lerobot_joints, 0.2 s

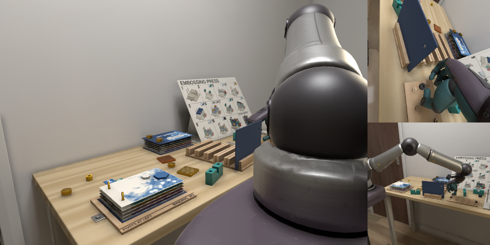R joints 67 65 6 49 28 84 -123, 390 -482 37, 0 0 -100, 63 77 0, 12, tips 17 28 107, 18 66 107, 6 44 75, -10 40 66, -21 39 60. Torso joints 627. Base. Camera -23 296 298, 71 -67 -21, -69 -72 -3
{"j1.pos": 67.5, "j2.pos": 65.4, "j3.pos": 5.8, "j4.pos": 49.0, "j5.pos": 28.2, "j6.pos": 83.6, "j7.pos": -122.7, "grip.pos": 12, "thumb_x.pos": 17.1, "thumb_y.pos": 28.0, "thumb_z.pos": 106.7, "index_x.pos": 17.6, "index_y.pos": 65.9, "index_z.pos": 107.4, "middle_x.pos": 6.3, "middle_y.pos": 43.5, "middle_z.pos": 74.7, "ring_x.pos": -10.0, "ring_y.pos": 40.2, "ring_z.pos": 65.9, "little_x.pos": -20.8, "little_y.pos": 38.7, "little_z.pos": 59.6, "t1.pos": 627.2, "forward.pos": 0.0, "left.pos": 0.0, "turn_left.pos": 0.0}

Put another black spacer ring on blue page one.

{"j1.pos": 67.3, "j2.pos": 66.8, "j3.pos": 5.6, "j4.pos": 48.7, "j5.pos": 28.3, "j6.pos": 82.7, "j7.pos": -123.2, "grip.pos": 13, "thumb_x.pos": 17.2, "thumb_y.pos": 28.0, "thumb_z.pos": 106.7, "index_x.pos": 17.5, "index_y.pos": 65.9, "index_z.pos": 107.4, "middle_x.pos": 6.2, "middle_y.pos": 44.3, "middle_z.pos": 74.3, "ring_x.pos": -10.0, "ring_y.pos": 40.2, "ring_z.pos": 65.9, "little_x.pos": -20.7, "little_y.pos": 38.9, "little_z.pos": 59.1, "t1.pos": 627.0, "forward.pos": -0.1, "left.pos": -0.2, "turn_left.pos": 0.0}
